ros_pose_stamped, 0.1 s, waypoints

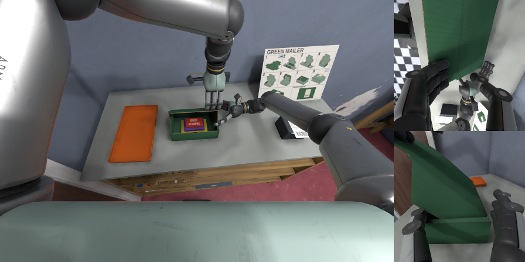R 594 -87 911, -14 99 -8, 99 13 -4, 126, tips 0 -73 145, 23 73 147, 0 73 147, -23 72 147. L 543 -61 1046, 0 1 -100, 100 9 0, 41, tips 0 30 145, 23 -28 147, 0 -28 147, -23 -28 146. Base. Head 0 57. Camera 126 -2 1464, 54 0 -84, 0 -100 0
right_pose: {position: {x: 0.5943, y: -0.0874, z: 0.9108}, orientation: {x: -0.495, y: -0.545, z: -0.434, w: 0.519}}
right_gripper: {position: 0.1261}
right_thumb: {thumb_x: 0.0000, thumb_y: -0.0730, thumb_z: 0.1454}
right_index: {index_x: 0.0230, index_y: 0.0725, index_z: 0.1470}
right_middle: {middle_x: 0.0000, middle_y: 0.0725, middle_z: 0.1472}
right_ring: {ring_x: -0.0230, ring_y: 0.0724, ring_z: 0.1472}
left_pose: {position: {x: 0.5433, y: -0.0605, z: 1.0458}, orientation: {x: -0.676, y: -0.737, z: -0.005, w: 0.004}}
left_gripper: {position: 0.0409}
left_thumb: {thumb_x: 0.0000, thumb_y: 0.0304, thumb_z: 0.1446}
left_index: {index_x: 0.0230, index_y: -0.0284, index_z: 0.1466}
left_middle: {middle_x: 0.0000, middle_y: -0.0282, middle_z: 0.1467}
left_ring: {ring_x: -0.0230, ring_y: -0.0284, ring_z: 0.1465}
base: {forward: 0.0000, left: 0.0000, turn_left: 0.000}
head: {pan: 0.000, tilt: 0.994}

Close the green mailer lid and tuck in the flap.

right_pose: {position: {x: 0.5943, y: -0.0878, z: 0.9106}, orientation: {x: -0.495, y: -0.545, z: -0.434, w: 0.519}}
right_thumb: {thumb_x: 0.0000, thumb_y: -0.0727, thumb_z: 0.1452}
right_index: {index_x: 0.0230, index_y: 0.0713, index_z: 0.1479}
right_middle: {middle_x: 0.0000, middle_y: 0.0713, middle_z: 0.1481}
right_ring: {ring_x: -0.0230, ring_y: 0.0712, ring_z: 0.1480}
left_pose: {position: {x: 0.5286, y: -0.0627, z: 1.0290}, orientation: {x: -0.665, y: -0.746, z: -0.005, w: 0.002}}
left_gripper: {position: 0.0413}
left_thumb: {thumb_x: 0.0000, thumb_y: 0.0306, thumb_z: 0.1446}
left_index: {index_x: 0.0230, index_y: -0.0299, index_z: 0.1468}
left_middle: {middle_x: 0.0000, middle_y: -0.0288, middle_z: 0.1467}
left_ring: {ring_x: -0.0230, ring_y: -0.0287, ring_z: 0.1465}
base: {forward: 0.0001, left: -0.0007, turn_left: -0.001}
head: {pan: 0.003, tilt: 0.993}
